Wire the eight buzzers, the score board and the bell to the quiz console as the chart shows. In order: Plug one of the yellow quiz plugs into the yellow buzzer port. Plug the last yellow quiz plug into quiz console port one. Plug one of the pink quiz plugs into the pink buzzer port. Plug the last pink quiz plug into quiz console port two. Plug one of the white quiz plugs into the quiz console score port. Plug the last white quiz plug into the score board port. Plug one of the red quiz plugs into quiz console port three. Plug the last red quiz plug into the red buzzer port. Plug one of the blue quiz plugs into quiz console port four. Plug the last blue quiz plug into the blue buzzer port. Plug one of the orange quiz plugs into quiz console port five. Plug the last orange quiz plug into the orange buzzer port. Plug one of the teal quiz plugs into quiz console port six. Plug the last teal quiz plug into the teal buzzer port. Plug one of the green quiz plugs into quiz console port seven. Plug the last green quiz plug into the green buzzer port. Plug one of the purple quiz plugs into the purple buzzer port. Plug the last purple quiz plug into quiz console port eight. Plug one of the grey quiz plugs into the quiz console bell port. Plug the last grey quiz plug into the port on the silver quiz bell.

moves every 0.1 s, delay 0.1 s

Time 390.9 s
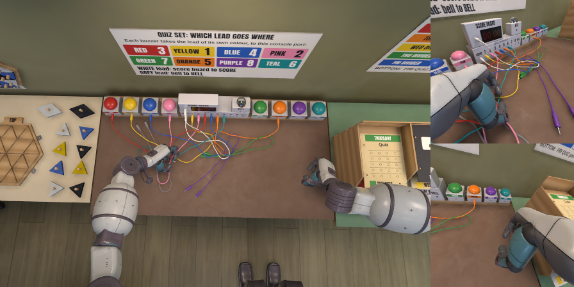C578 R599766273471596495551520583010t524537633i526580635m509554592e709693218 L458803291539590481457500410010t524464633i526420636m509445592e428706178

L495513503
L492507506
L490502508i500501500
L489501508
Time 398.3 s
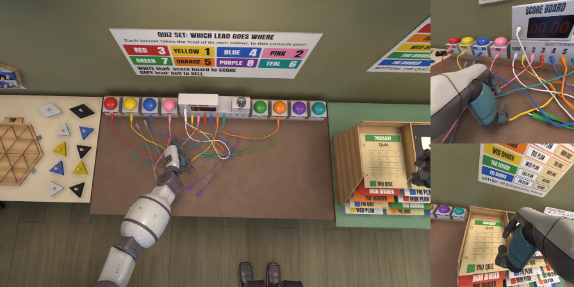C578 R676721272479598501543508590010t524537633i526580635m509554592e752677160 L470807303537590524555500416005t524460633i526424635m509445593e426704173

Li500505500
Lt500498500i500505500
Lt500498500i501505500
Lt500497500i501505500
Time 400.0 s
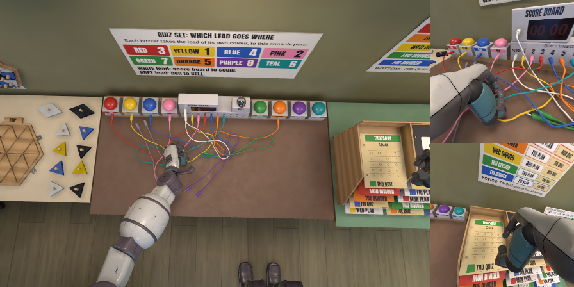C578 R676721272479598501543508590010t524537633i526580635m509554592e752677160 L470803302537590524555500416000t525451633i529437635m509446586e425701173

L502483496m500500496
L502484497m500500496
L502488497m500500497
Lm500499497
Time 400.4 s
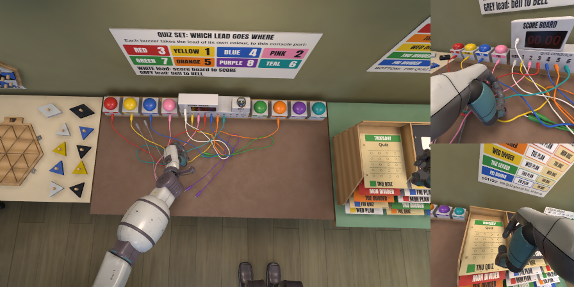C578 R676721272479598501543508590010t524537633i526580635m509554592e752677160 L471797301537590524555500416000t525451633i529437635m509446581e423699170

hold
Lm500499499
hold
L501499499
L509496494500499500500
L518492488
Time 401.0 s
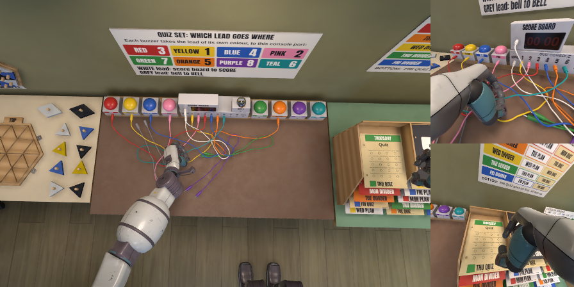C578 R676721272479598501543508590010t524537633i526580635m509554592e752677160 L472796300537590524555500417000t525451633i529437635m509445579e423699169

L527490482500498500500
L531488479500498501500
L534488478500498501500e499497498
L534488479500498500500
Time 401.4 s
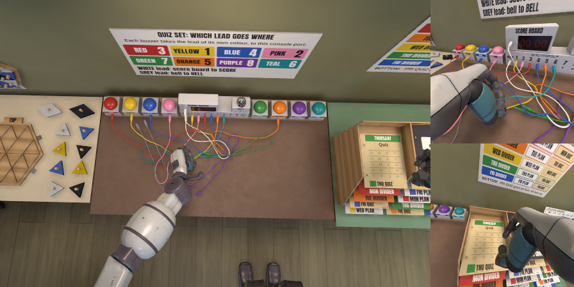C578 R676721272479598501543508590010t524537633i526580635m509554592e752677160 L484792292535590526558500418000t525451633i529437635m509445579e422698167

L535489480500498500500
L537491480500498500500
L540492482500498500500
L542493485499497500500e506503515
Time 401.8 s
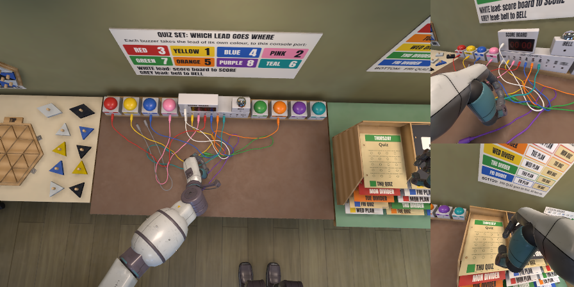C578 R676721272479598501543508590010t524537633i526580635m509554592e752677160 L499787284535590527560501420000t525451633i529437635m509445579e423699168

L543495487499497500500
L544495489500497500500
L545496492500497500500
L545496496500497500500e519511531
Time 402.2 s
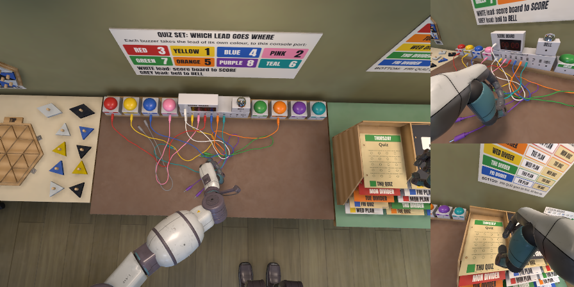C578 R676721272479598501543508590010t524537633i526580635m509554592e752677160 L514785280534590529564501423000t525451633i529437635m509445579e427703177

L544497499499497500500e523510535
L544497502499496500500e525511536
L543497505499496500500e527513536
L542497508500496500500e529512536
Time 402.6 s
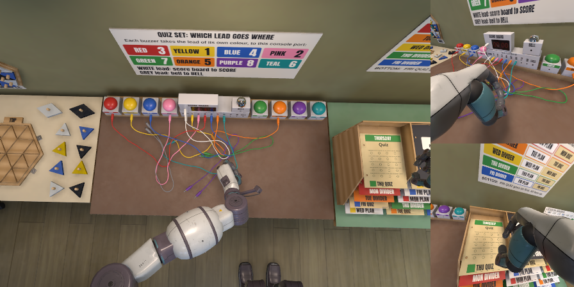C578 R676721272479598501543508590010t524537633i526580635m509554592e752677160 L534784281532590530568500427000t525451633i529436635m509445579e436707191

L541497509500496500500e531511535
L541496508500497500500e532511533
L536496506500497501500e529509528
L530497504i501510494e524508522
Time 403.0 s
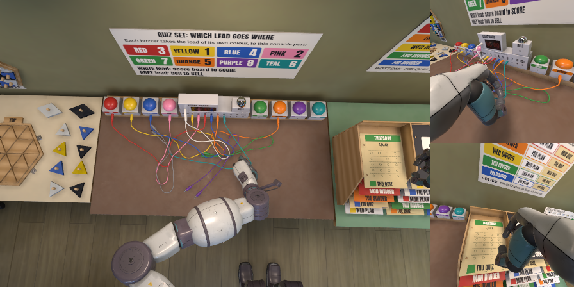C578 R676721272479598501543508590010t524537633i526580635m509554592e752677160 L547783285531590531572499430000t524450633i529434636m509445579e448712204

L519496501501499500500t502493496i501512493e514504512
hold
hold
hold
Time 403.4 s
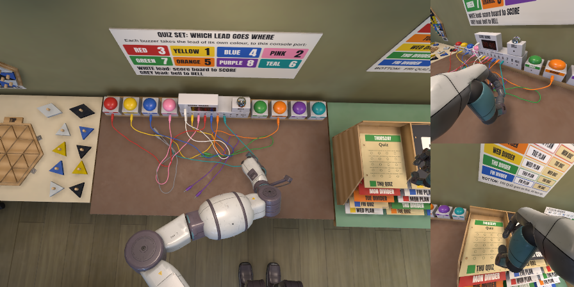C578 R676721272479598501543508590010t524537633i526580635m509554592e752677160 L552783286530590532574500432000t524447632i530431638m509445579e452713207

hold
hold
hold
hold
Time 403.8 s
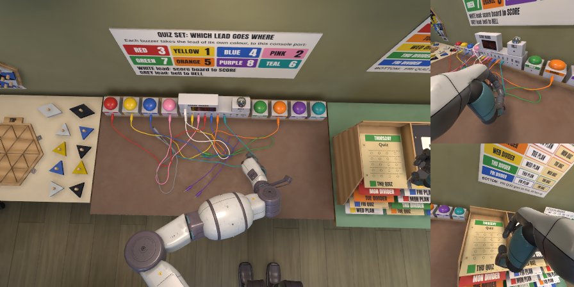C578 R676721272479598501543508590010t524537633i526580635m509554592e752677160 L552783286530590532574500432000t524447632i530431638m509445579e452713207

hold
hold
hold
hold
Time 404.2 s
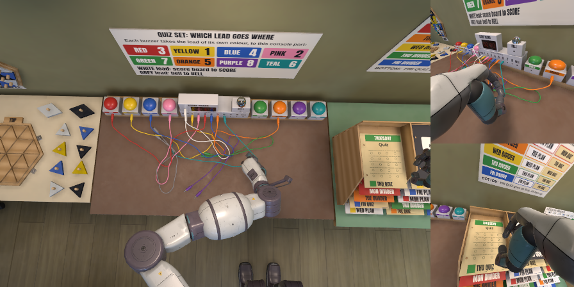C578 R676721272479598501543508590010t524537633i526580635m509554592e752677160 L552783286530590532574500432000t524447632i530431638m509445579e452713207

hold
hold
hold
L504498496
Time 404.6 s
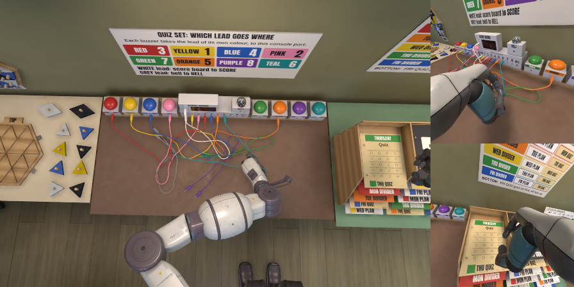C578 R676721272479598501543508590010t524537633i526580635m509554592e752677160 L552783286530590532574500432000t524447632i530431638m509445579e452713207

hold
hold
hold
hold
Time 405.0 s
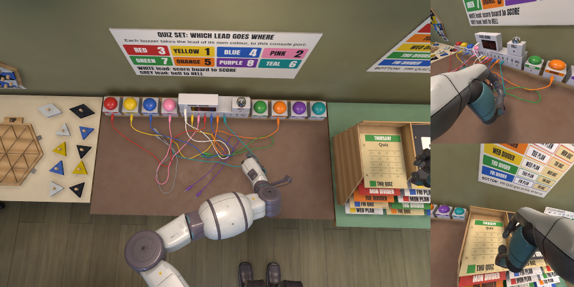C578 R676721272479598501543508590010t524537633i526580635m509554592e752677160 L552783286530590532574500432000t524447632i530431638m509445579e452713207

hold
hold
hold
hold
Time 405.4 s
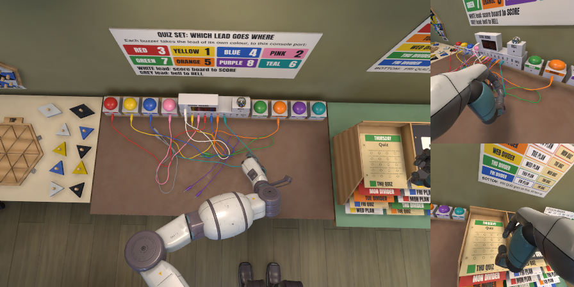C578 R676721272479598501543508590010t524537633i526580635m509554592e752677160 L552783286530590532574500432000t524447632i530431638m509445579e452713207

hold
Lt501497498i500513492
Lt501499499i499512493
Lt501500499i499510494
Lt501501500i500509495
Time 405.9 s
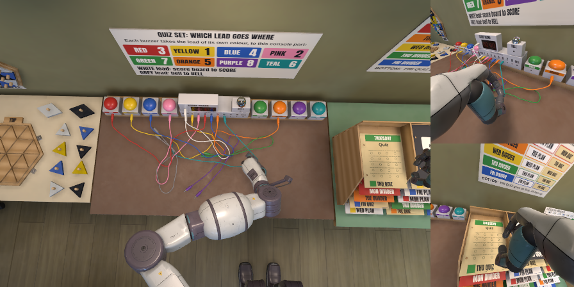C578 R676721272479598501543508590010t524537633i526580635m509554592e752677160 L552783286530590532573500432000t524447631i527430639m509445579e452713207

Lm500500501
Lt500502501i502509495m500500503
Li501509495m500501504
Lm500501504
Lm500501504
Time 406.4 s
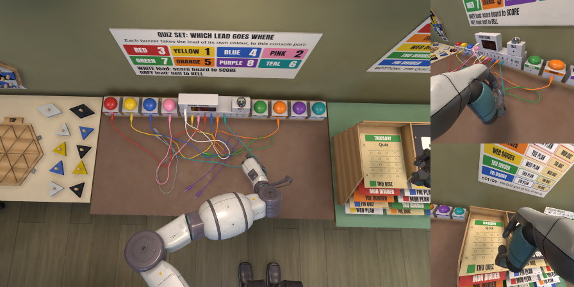C578 R676721272479598501543508590010t524537633i526580635m509554592e752677160 L553783286530590532573500432000t524449632i527430639m509445583e452713207

Lm500500503
Li502508495m500500503
Lt500501500
Lt500501501m500500502
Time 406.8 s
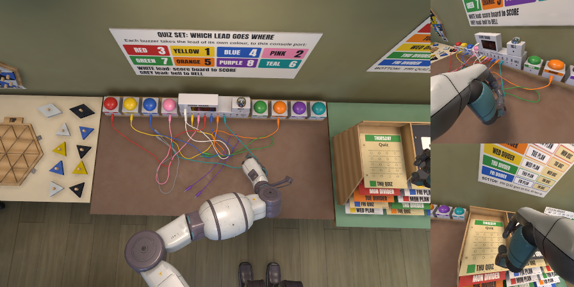C578 R676721272479598501543508590010t524537633i526580635m509554592e752677160 L553783286530590532573500432000t524450633i527429639m509446587e452713207

hold
L499502497t500499500i501510495m500500501
L492507496t500495498i502513493m500500499
L485513494500502500500t501492496i503516491m500500496
L481517493
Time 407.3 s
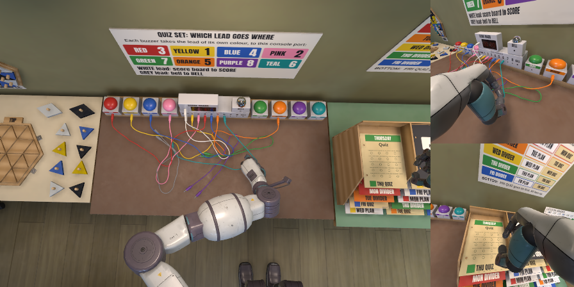C578 R676721272479598501543508590010t524537633i526580635m509554592e752677160 L550785285530590532573500431000t524449632i527432638m509446586e450714205

L479519493m500500496e486501485
L477519494m500500496e487501485
L477519495e486501484
L478520494m500499497e487503484
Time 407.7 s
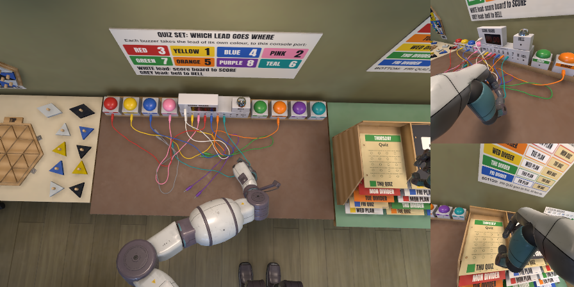C578 R676721272479598501543508590010t524537633i526580635m509554592e752677160 L541793282530590531572500431000t525449632i527433638m509446581e445714198

L479520493e488503484
L478520493501500500500e489502485
L480518494m500499499
L482517494
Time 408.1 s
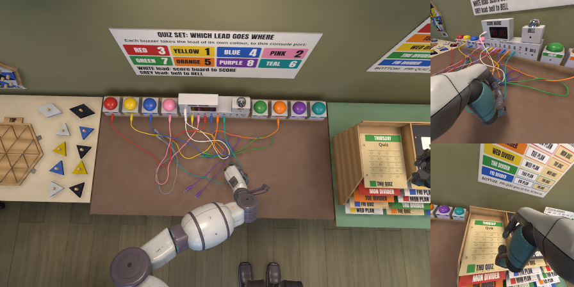C578 R676721272479598501543508590010t524537633i526580635m509554592e752677160 L532802279530590532572500430000t525449632i527433638m509444579e440715192

L487511497
hold
L498502500
hold
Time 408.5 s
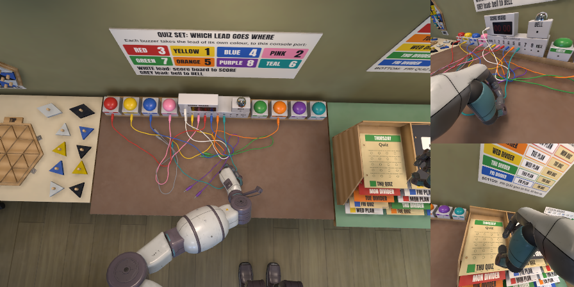C578 R676721272479598501543508590010t524537633i526580635m509554592e752677160 L530804279531590532572500430000t525449632i527433638m509444579e439716190

hold
hold
L499500500
L498500501499499500500t501497498i502508494m500501503
Lt500506500i500497496m500500507
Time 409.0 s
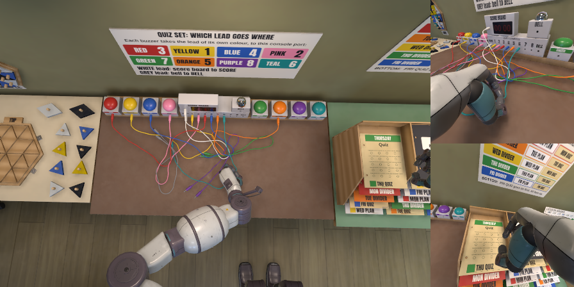C578 R676721272479598501543508590010t524537633i526580635m509554592e752677160 L529804279530590532572500431000t525449632i527433638m509444579e438716190

Lt500513501i499489497m500502510
Lt499514501i498486499m500500508
Lt500509501i499490501m500500507
Lt500503500m500500505
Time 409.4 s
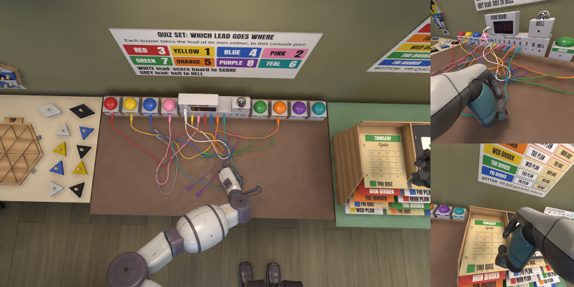C578 R676721272479598501543508590010t524537633i526580635m509554592e752677160 L529804279530590532573500431010t524463633i526420635m509445590e439716190

L500499500
L502491499
L503482497
L505475496
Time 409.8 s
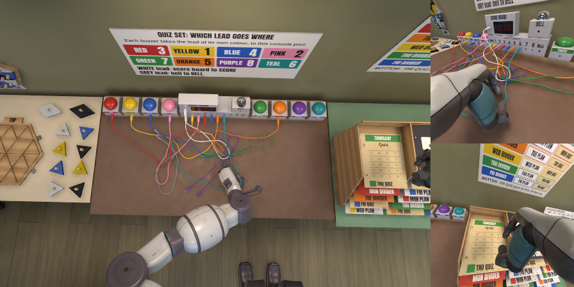C578 R676721272479598501543508590010t524537633i526580635m509554592e752677160 L530800279530590532573500431010t524463633i526420635m509446593e438715190

L504473495500501500500e495487499
L496472495500504500500e489481492
L484474495500508500500
L472480495499512500500
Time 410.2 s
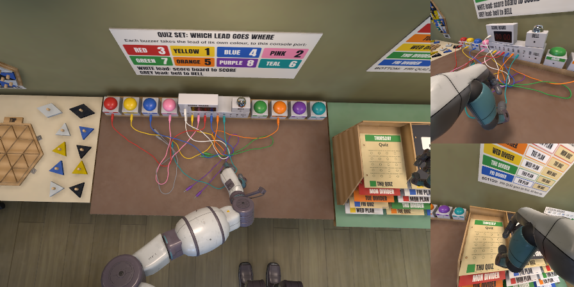C578 R677721272479598501543508590010t524537633i526580635m509554592e752677160 L528790277532590530569500427010t524463633i526420635m509446593e434708186

L464486495499515500500
L460489496500517500500
L459490496500517499500
L459490497500517499500i500501500e479476458
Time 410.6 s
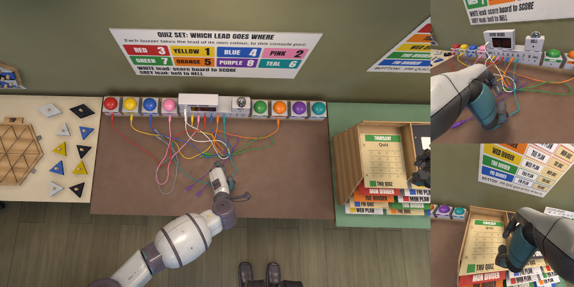C578 R676721272479598501543508590010t524537633i526580635m509554592e752677160 L516785275536590523554500416010t524463633i526420635m509446593e423699169

L459491497500516499500
L460491497500516500500
L462492496500515500500
L470492497500513499500
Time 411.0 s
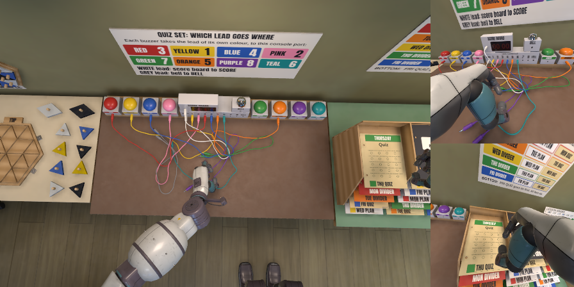C578 R676721272479598501543508590010t524537633i526580635m509554592e752677160 L498781273540590514531500405009t524463633i526421635m509446593e417692155

L478495498500509499500
L488497500500505499500
hold
hold
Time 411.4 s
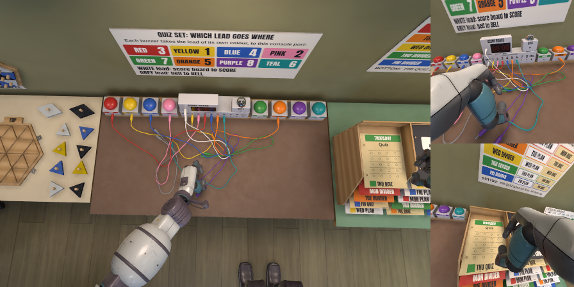C578 R676721272479598501543508590010t524537633i526580635m509554592e752677160 L493779272543590510523500403009t524463633i526421635m509446593e416690150

hold
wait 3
L500501499
hold
hold
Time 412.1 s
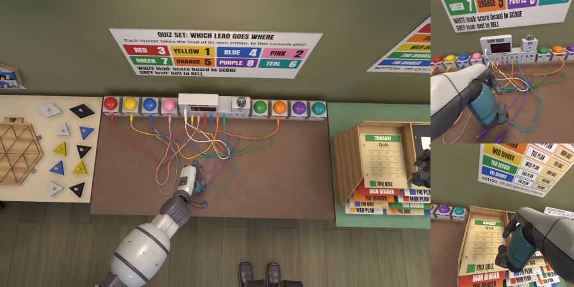C578 R676721272479598501543508590010t524537633i526580635m509554592e752677160 L493780272543590510523500403009t524463633i526421635m509446593e416690150

hold
L499500500500496500500
L498499499500492500500
L497498498500487500500
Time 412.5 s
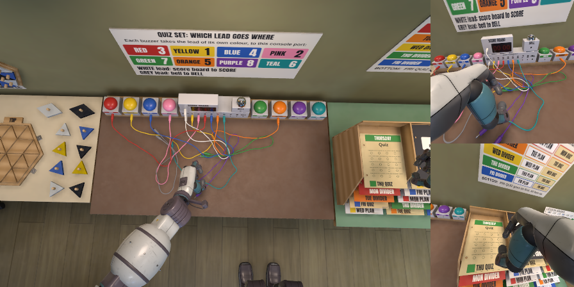C578 R676721272479598501543508590010t524537633i526580635m509554592e752677160 L492780272542590512528500404009t524463633i526421635m509446593e416690150

L496496498500484501500
L495497497500482501500
L495497497500481500500
L496497498500480500500
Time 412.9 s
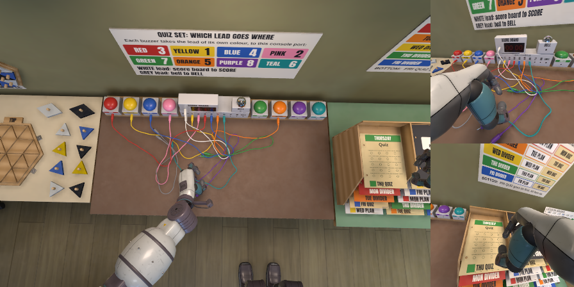C578 R676721272479598501543508590010t524537633i526580635m509554592e752677160 L490778271538590522550500414009t524463633i526421635m509446593e416691149

L496497498500480500500
L496497498500480501500e503501512
L496498498500481501500
L497500498500481501500
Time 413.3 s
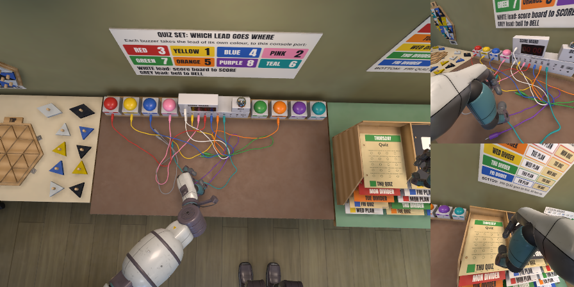C578 R676721272479598501543508590010t524537633i526580635m509554592e752677160 L487777270530590533574500433009t524463633i526421635m509446593e417692153

L496503497500481501500
L496504498500480501500
L497504498500480501500
L497506498499480500500
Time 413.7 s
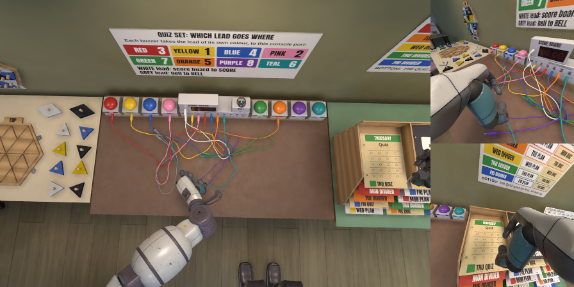C578 R676721272479598501543508590010t524537633i526580635m509554592e752677160 L485778270521590539588500453009t524463633i526421635m509446593e419695160

L497507498499481500500e509508523
L497509498499481501500e511507526
L497509499499481501500
L497511499499480501500
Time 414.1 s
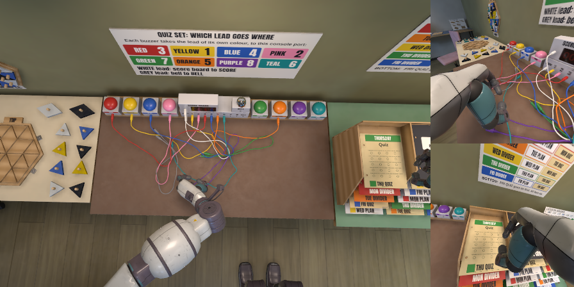C578 R676721272479598501543508590010t524537633i526580635m509554592e752677160 L483781269509590543598500481009t524463633i526421635m509446593e423698169

L497513498499480501500
L497514499500480501500
L496514499500480500500
L496515499499481500500e514511523
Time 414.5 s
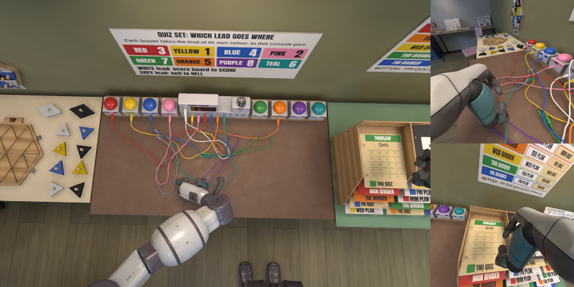C578 R676721272479598501543508590010t524537633i526580635m509554592e752677160 L481787268496590544600500509009t524463633i526421635m509446593e428704177

L497513500499481500500
L497512500499483501500
L498510500499486501500e511525507
L498509500500488500500e510536498
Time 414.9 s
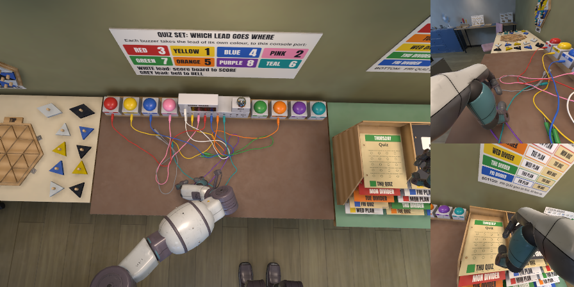C578 R676721272479598501543508590010t524537633i526580635m509554592e752677160 L479791268486590542595500530009t524463633i526421635m509446593e432709183

L498509499500489500500e509538494
L498507499500492500500e508529496
Le505516498
L499502500500498501500
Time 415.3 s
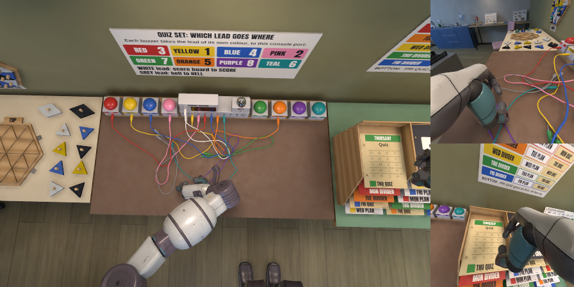C578 R676721272479598501543508590010t524537633i526580635m509554592e752677160 L478793268483590540592500539009t524463633i526421635m509446593e435721181

L500500500
L500500500500500500500
hold
L497504505
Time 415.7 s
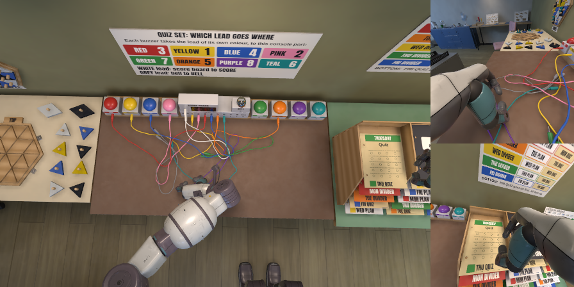C578 R676721272479598501543508590010t524537633i526580635m509554592e752677160 L478793268482590540592500540009t524463633i526421635m509446593e435721181

L492511511
L488517516
L486520519
L488521516
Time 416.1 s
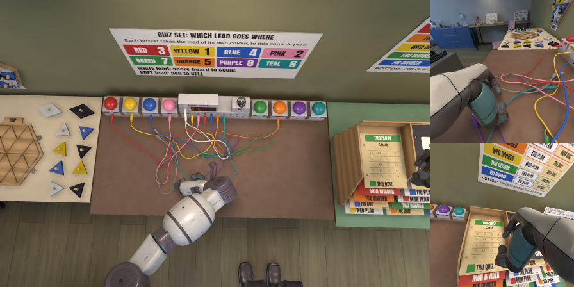C578 R676721272479598501543508590010t524537633i526580635m509554592e752677160 L474799274482590540592500540009t524463633i526421635m509446593e437723183

L492521510501501500500
L497519504e503504501
L499516501e502503502
L500510500
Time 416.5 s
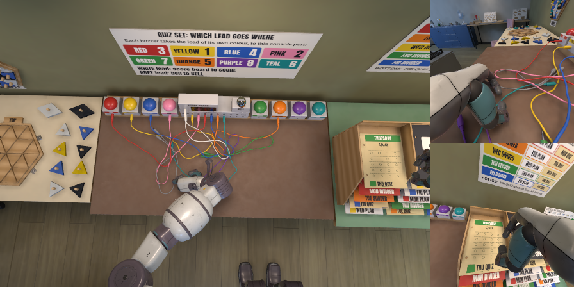C578 R676721272479598501543508590010t524537633i526580635m509554592e752677160 L472807277483590541592500539009t524463633i526421635m509446593e438725184

L500506499
Lt499501501
hold
Li499499500
Lt499499501i500502500
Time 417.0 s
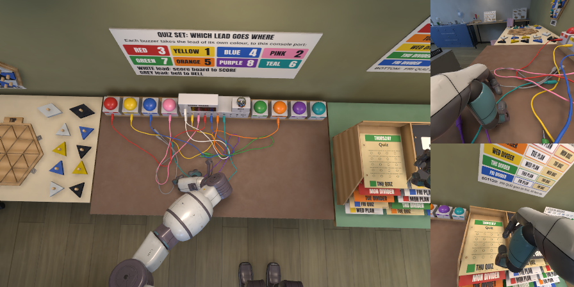C578 R676721271479598501543508590010t524537633i526580635m509554592e752677160 L472808276483590541592500539009t525463632i526421635m509446593e438726184

Lt499496501i500504500
hold
Li501505500
Lt499497500i501505500
L499503500499500500500
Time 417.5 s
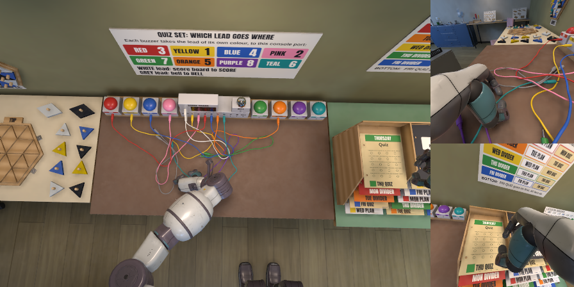C578 R677721271479598501543508590010t524537633i526580635m509554592e752677160 L472808276483590541592500539003t526460633i527427635m509446593e438726184

Lt498497500i500505500
Lt498497501i500504501
L498502500i500504501
Lt499496501i501505500
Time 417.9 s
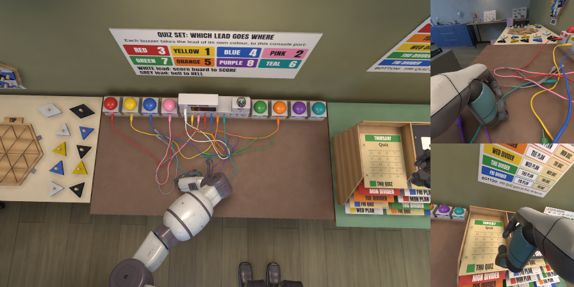C578 R676721271479598501543508590010t524537633i526580635m509554592e752677160 L472808277483590540592500539000t525457633i527432636m509446593e438726184

Lt499496500i501505499
Lt499496500i501506498
Lt499496500
Lt499496500
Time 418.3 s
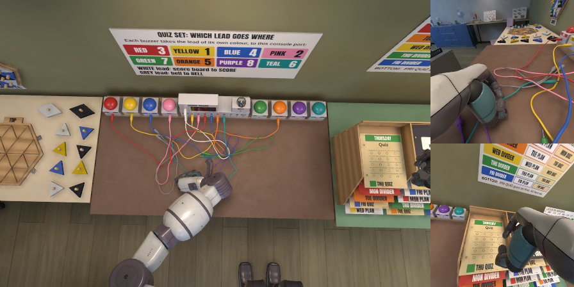C578 R676721271479598501543508590010t524537633i526580635m509554592e752677160 L472808277483590540592500539000t525455633i528436636m509446593e438726184

Lt499499500i500502499m500500499
Lt500496498i501505497m500500497
Lt500493496i502508495m500501496
Lt500491496i502509494m500501496
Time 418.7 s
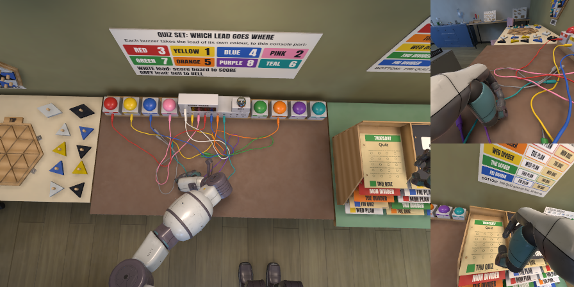C578 R676721271479598501543508590010t524537633i526580635m509554592e752677160 L472808277483590540592500539000t525454633i528436636m509446591e438726184

Lm500500496
Lm500500496
Lm500500496
Lm500500496
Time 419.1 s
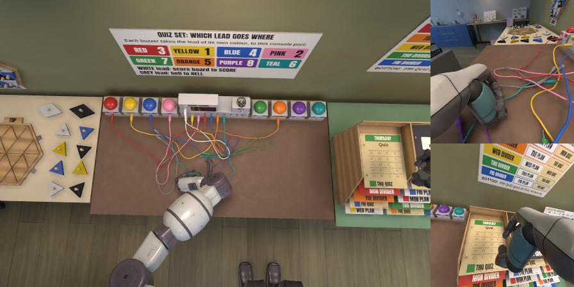C578 R676721271479598501543508590010t524537633i526580635m509554592e752677160 L472808277483590540592500539000t525454633i528437635m509446585e438726184

Lm500500496
Lm500500496
L499501499
L499497499m500499498
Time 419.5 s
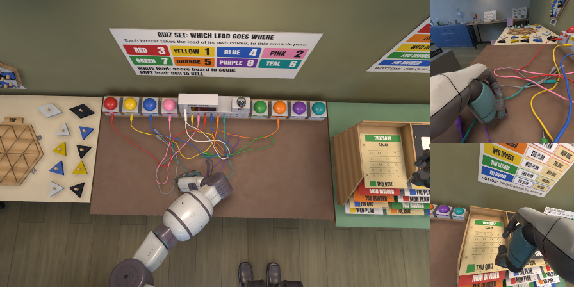C578 R676721272479598501543508590010t524537633i526580635m509554592e752677160 L472808276483590540592500539000t525454633i528437635m509446581e438726184

L500491498m500498498
L502484495t500493497i501508495
L505481490t500496498i501505497
L508482485500502500500
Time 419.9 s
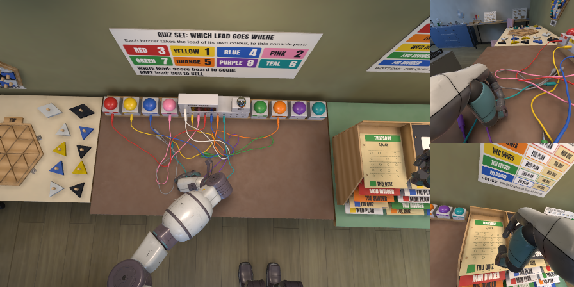C578 R676721272479598501543508590010t524537633i526580635m509554592e752677160 L472803275483590540592500539000t525454633i528436636m509444579e437724182

L511484481500504500500
L512487478500506500500e490490489
L514488476500507500500e491490490
L514489475500507500500
